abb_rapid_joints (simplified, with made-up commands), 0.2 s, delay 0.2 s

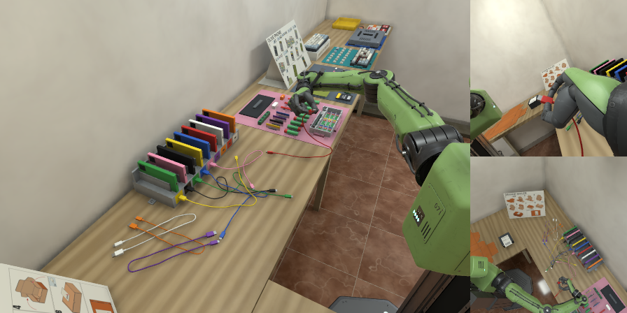R joints -19 91 57 111 137, 316 -467 246, -39 87 -31, 83 47 28, 4, tips 19 33 106, 19 59 108, 7 45 63, -10 44 56. Torso joints 596. Base. Camera 475 444 789, 9 -77 -63, -100 -9 -2
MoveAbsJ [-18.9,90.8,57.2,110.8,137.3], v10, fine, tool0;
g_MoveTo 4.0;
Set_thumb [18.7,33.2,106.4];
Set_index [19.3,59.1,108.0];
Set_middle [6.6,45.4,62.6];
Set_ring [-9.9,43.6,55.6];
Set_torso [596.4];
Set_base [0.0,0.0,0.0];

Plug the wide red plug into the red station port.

MoveAbsJ [-34.6,89.9,56.0,109.3,137.0], v400, fine, tool0;
g_MoveTo 0.0;
Set_thumb [20.4,50.6,96.9];
Set_index [22.6,41.1,95.5];
Set_middle [6.6,45.4,62.7];
Set_ring [-9.9,43.7,55.5];
